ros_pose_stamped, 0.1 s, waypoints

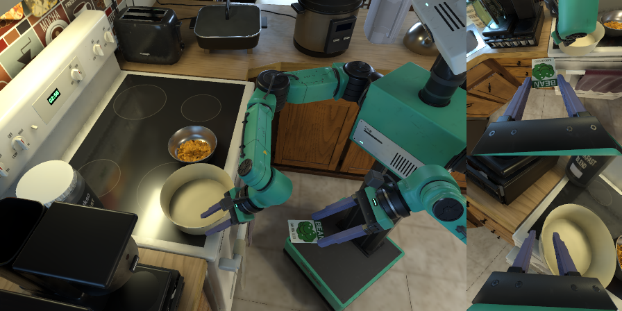R 619 -146 984, 61 -37 -70, -28 -93 24, 36. L 442 58 1092, 69 -39 -61, -56 -82 -11, 54. Camera 740 196 1705, -33 -53 -78, -83 56 -4
right_pose: {position: {x: 0.6192, y: -0.1458, z: 0.9837}, orientation: {x: 0.919, y: -0.089, z: 0.346, w: 0.167}}
right_gripper: {position: 0.0359}
left_pose: {position: {x: 0.4419, y: 0.0581, z: 1.0919}, orientation: {x: 0.850, y: -0.285, z: 0.434, w: 0.083}}
left_gripper: {position: 0.0542}

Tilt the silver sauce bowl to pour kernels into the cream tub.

right_pose: {position: {x: 0.6002, y: -0.1594, z: 1.0166}, orientation: {x: 0.918, y: -0.088, z: 0.347, w: 0.168}}
left_pose: {position: {x: 0.4416, y: 0.0586, z: 1.0922}, orientation: {x: 0.852, y: -0.283, z: 0.433, w: 0.084}}
left_gripper: {position: 0.0499}
